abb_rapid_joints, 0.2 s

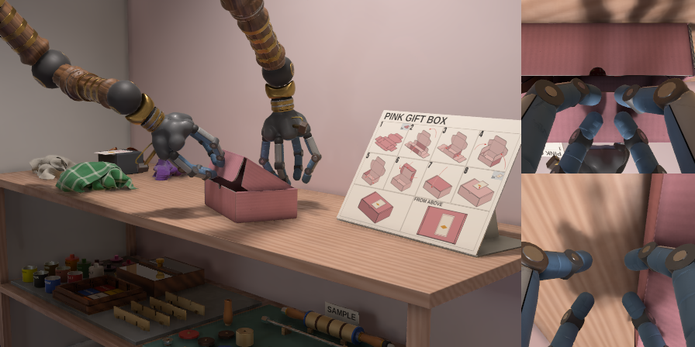R joints 17 82 -125 55 96 -51 -83, 865 -175 83, 15 -3 -99, -55 83 -11, 55, tips 0 -37 179, 38 0 179, 0 37 179, -38 0 179. L joints 24 49 -109 103 -6 -76 40, 659 -116 121, 76 -16 -63, -29 78 -55, 27, tips 0 23 179, 24 0 179, 0 -23 179, -23 0 179. Torso joints 492. Base. Camera -233 -1665 373, 55 82 -15, 83 -56 0
T_ROB_R: MoveAbsJ [17.5,81.8,-124.6,55.0,95.9,-51.4,-82.9], vmax, fine, tool0;
T_ROB_R: g_MoveTo 55.3;
T_ROB_R: Set_thumb [0.0,-37.4,178.8];
T_ROB_R: Set_index [37.8,0.2,179.1];
T_ROB_R: Set_middle [0.3,37.5,178.9];
T_ROB_R: Set_ring [-37.8,0.2,178.7];
T_ROB_L: MoveAbsJ [23.8,48.7,-108.5,102.9,-5.9,-76.4,40.1], vmax, fine, tool0;
T_ROB_L: g_MoveTo 26.7;
T_ROB_L: Set_thumb [0.0,23.5,178.9];
T_ROB_L: Set_index [23.6,-0.4,178.6];
T_ROB_L: Set_middle [-0.4,-22.8,178.6];
T_ROB_L: Set_ring [-23.4,0.4,178.7];
Set_torso [492.0];
Set_base [0.0,0.0,0.0];

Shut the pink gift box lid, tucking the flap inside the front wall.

T_ROB_R: MoveAbsJ [17.5,81.8,-125.0,55.6,95.5,-51.0,-82.4], vmax, fine, tool0;
T_ROB_R: g_MoveTo 61.4;
T_ROB_R: Set_thumb [0.0,-38.2,179.2];
T_ROB_R: Set_index [42.2,2.9,179.2];
T_ROB_R: Set_middle [4.6,44.0,180.6];
T_ROB_R: Set_ring [-37.7,-0.4,178.7];
T_ROB_L: MoveAbsJ [23.5,49.9,-105.7,105.5,0.9,-79.3,36.6], vmax, fine, tool0;
T_ROB_L: g_MoveTo 33.3;
T_ROB_L: Set_thumb [0.0,26.5,178.9];
T_ROB_L: Set_index [26.6,-0.4,178.6];
T_ROB_L: Set_middle [-2.4,-28.8,180.6];
T_ROB_L: Set_ring [-28.3,-0.6,179.6];
Set_base [0.0,-0.2,0.0];
